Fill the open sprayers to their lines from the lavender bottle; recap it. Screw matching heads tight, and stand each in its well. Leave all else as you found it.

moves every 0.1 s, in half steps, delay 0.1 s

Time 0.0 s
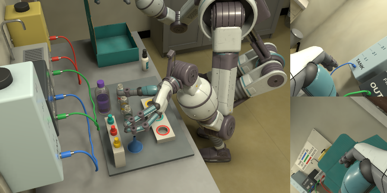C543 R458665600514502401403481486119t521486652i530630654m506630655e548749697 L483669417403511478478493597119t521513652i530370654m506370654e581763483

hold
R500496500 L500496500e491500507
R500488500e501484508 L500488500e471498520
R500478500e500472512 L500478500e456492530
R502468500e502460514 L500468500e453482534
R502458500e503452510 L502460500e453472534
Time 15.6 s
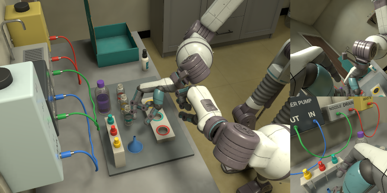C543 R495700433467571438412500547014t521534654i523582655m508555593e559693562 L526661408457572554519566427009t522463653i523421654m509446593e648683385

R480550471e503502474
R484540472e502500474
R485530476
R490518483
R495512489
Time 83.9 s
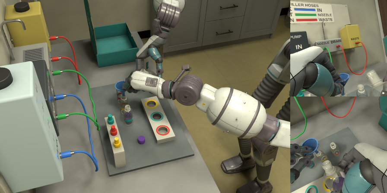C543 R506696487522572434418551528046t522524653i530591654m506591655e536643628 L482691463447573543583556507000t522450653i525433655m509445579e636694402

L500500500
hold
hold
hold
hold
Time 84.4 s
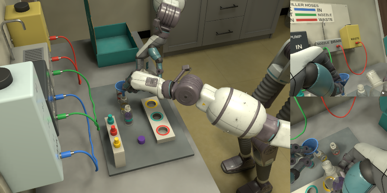C543 R506697487522572434418551528046t522524653i530591654m506591655e536643628 L482691463447573543583556507000t522450653i525433655m509445579e636694402

hold
hold
hold
L500504500
L500510500502500500500
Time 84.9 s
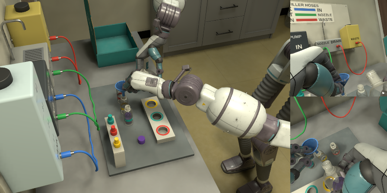C543 R506696487522572434418551528046t522524653i530591654m506591655e536643628 L482691463447573543583556507000t522450653i525433655m509445579e636694402

L500518500502500498500
L500522500
L500520500502500498500
L500516502
hold
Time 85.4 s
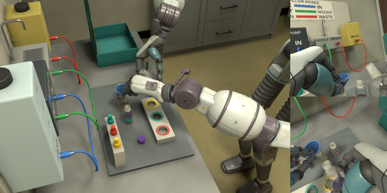C543 R506697487522572434418551528046t522524653i530591654m506591655e536643628 L482696463448573544583555508000t522450653i525433655m509445579e637694403

hold
hold
Lt501490497i502509497m500499500
Lt500497499i500503499m500500503
R498500498502500498500 Lt500508500i499493500m500500507
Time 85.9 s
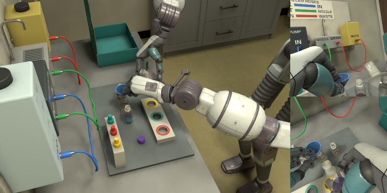C543 R506696487522572434418550528046t522524653i530591654m506591655e536643628 L482696463448573544583555508000t522450653i525433655m509445579e637695403

R497500495503500496500 Lt500513500i498488500m500501513
R493498489503500490500 L503496496t500513500i498487500m500501510
R492500485506500483500 L505494495t500508500i499492500m500500503
R487500480509500477500 L512486489m500500502
R485500476512500473500 L516482488498500500500
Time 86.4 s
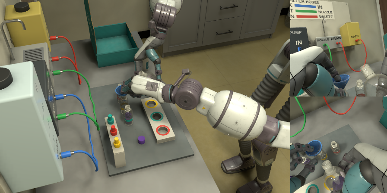C543 R505697485528572437423556530046t522524653i530591654m506591655e534643625 L482696463448573544583555508010t521463653i523420655m509446591e638694403

R485500476512500473500 L519480482492502503500
R485498476512500473500t503537490i500474494m500486496 L521486481485504508500
R485498480512500473500 L523494479474504513500
R484496482510500473500e472490452 L525502481467504518500
R485494488509500475500e475488458 L523506481465506519500
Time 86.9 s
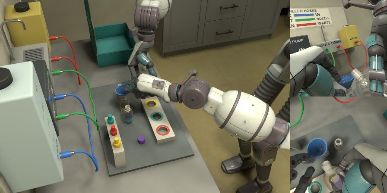C543 R502696479545569444438569536046t522524653i530590655m506590655e527643612 L487692458444575535580560499010t522463653i523420655m509446593e642691397

R485492492509500475500t503536490i499477494m501487496 L519510482467506518500
R485490494509500477500t503535491m501488497 L512506485474504513500
R485492494509500477500t503534491i499478494 L507504493483502508500
R486492496509500479500
R488494496509500481500 L502502500
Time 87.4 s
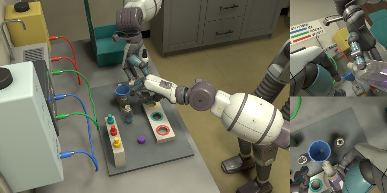C543 R499694477559563449453578542046t522524653i530590655m506590655e522641602 L490693454436574520572567482010t522463653i523420655m509446593e647689393

R492496497506500487500
R494496497503498492500
hold
hold
hold
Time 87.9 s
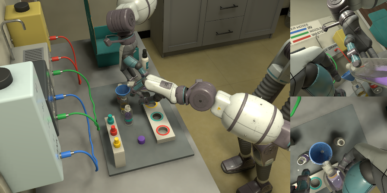C543 R498694477564559451460580544046t522524653i530590655m506590655e520640596 L491694454436574520572567482010t522463653i523420655m509446593e647689393

R496494499505500491500
R494490499509500479500
R492488497509500477500
R496492497509500479500
R498492500506500485500
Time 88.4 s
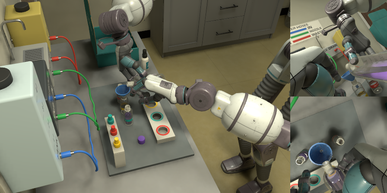C543 R497692477571554454469582548046t522524653i530590655m506590655e518639592 L491694454436574520572567482010t522463653i523420655m509446593e647689393

R498492500506500489500
R498494500503500490500
R498494500503500492500
R500498498503500494500
R500498498503500496500
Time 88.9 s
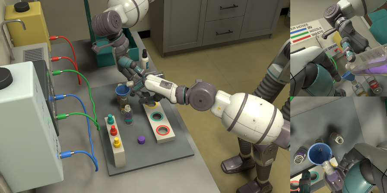C543 R497690477576548456477583552046t522524653i530590655m506590655e517639587 L491694454436574520572567482010t522463653i523420655m509446593e647689393

hold
hold
hold
hold
R500498502500500498500
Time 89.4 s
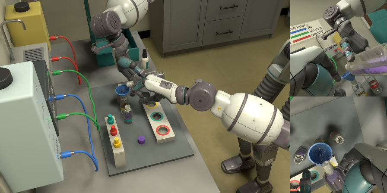C543 R497690476576548457478582552046t522524653i530590655m506590655e516639586 L491694454436574520572567482010t522463653i523420655m509446593e647689393

hold
R498498500
hold
hold
hold
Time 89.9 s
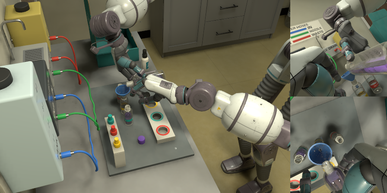C543 R496690476577547457479583552046t522524653i530590655m506590655e516639586 L491694454436574520572567482010t522463653i523420655m509446593e647689393

R502500500500500498500
hold
R500500500
R498498500
hold
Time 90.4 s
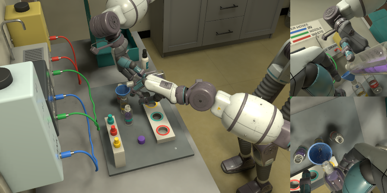C543 R497690476577547457479583552046t522524653i530590655m506590655e516639586 L491694454436574520572567482010t522463653i523420655m509446593e647689393

hold
R500500500500500498500
hold
hold
hold
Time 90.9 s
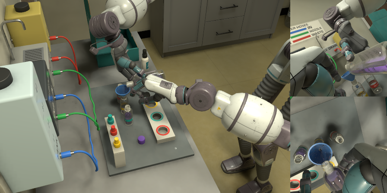C543 R496690476577546457480583552046t522524653i530590655m506590655e516639585 L491694454436574520572567482010t522463653i523420655m509446593e647689393

hold
R500498500
hold
R500498500502500498500
hold
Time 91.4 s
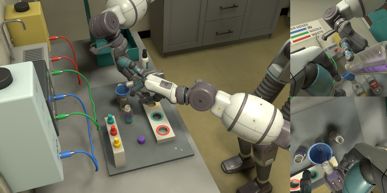C543 R496690476577546457480583553046t522524653i530590655m506590655e516639585 L491694454436574520572567482010t522463653i523420655m509446593e647689393

hold
hold
hold
hold
R500498500500500498500
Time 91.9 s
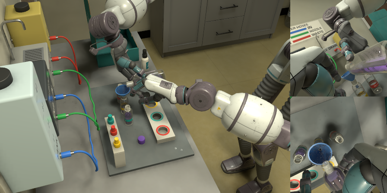C543 R497689476578546457480582553046t522524653i530590655m506590655e516639585 L491694454436574520572567482010t522463653i523420655m509446593e647689393

hold
hold
hold
hold
hold
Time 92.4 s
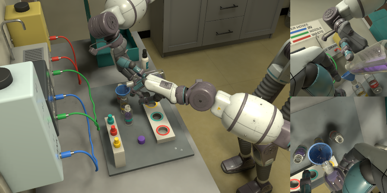C543 R497689476578546457481582553046t522524653i530590655m506590655e516639584 L491694454436574520572567482010t522463653i523420655m509446593e647689393

R500498500500500498500
hold
hold
hold
hold
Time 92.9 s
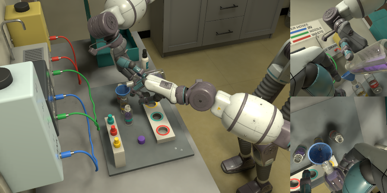C543 R497689476578545457482583553046t522524653i530590655m506590655e516639584 L491694454436574520572567482010t522463653i523420655m509446593e647689393

Re494486501
Re492478503
R498498502500500498500e492476503
Re494482501
hold
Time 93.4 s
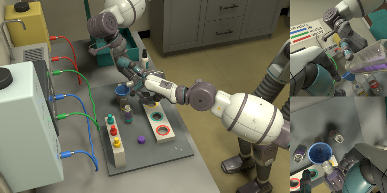C543 R496689476579544457482583554046t522524653i530590655m506590655e515635584 L491694454436574520572567482010t522463653i523420655m509446593e647689393

R500498500
hold
hold
hold
hold
